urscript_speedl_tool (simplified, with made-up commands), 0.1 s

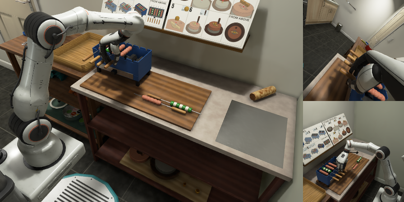R -207 639 1045, -3 100 8, -87 -7 49, 23, tips 21 44 177, 34 88 178, 8 88 178, -14 59 85, -31 57 78. Base. Camera 1678, 2 66 75, 100 -3 0

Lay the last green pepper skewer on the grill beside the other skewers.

speedl(in_tool([-0.003, 0.003, -0.042, 0.00, 0.00, 0.00]), a=5)
rq_move(210)
set_thumb([0.000, 0.000, 0.000])
set_index([0.001, 0.010, -0.001])
set_middle([0.000, 0.000, 0.000])
set_ring([-0.003, -0.001, 0.014])
set_little([0.002, -0.002, 0.009])
set_base([0.000, 0.000, 0.00])
